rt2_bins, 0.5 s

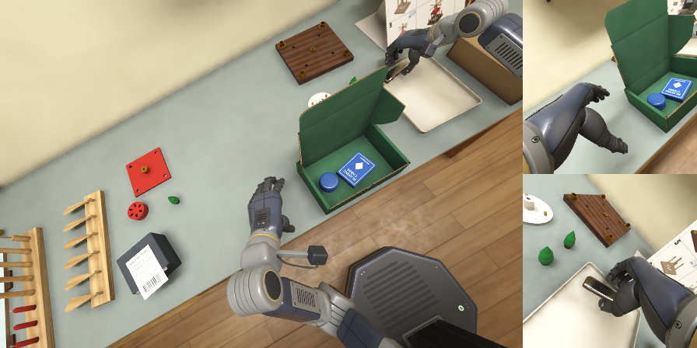R 733 -270 841, 0 0 -100, 98 19 0, 40, tips 15 20 125, 21 74 126, 4 75 125, -12 75 122, -27 77 109. L 499 263 927, 16 -34 -93, -93 26 -25, 96, tips 16 12 123, 21 -106 124, 4 -106 125, -13 -107 122, -28 -103 103. Base. Camera 362 285 1484, 39 -1 -92, -45 -87 -18

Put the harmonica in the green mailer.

0 120 127 118 128 128 128 149 128 128 128 128 128 128 128 128 128 128 128 128 128 128 128 128 128 128 128 128 128 0 128 128 128 128 128 128 128 128 128 128 128 128 128 128 128 128 128 128
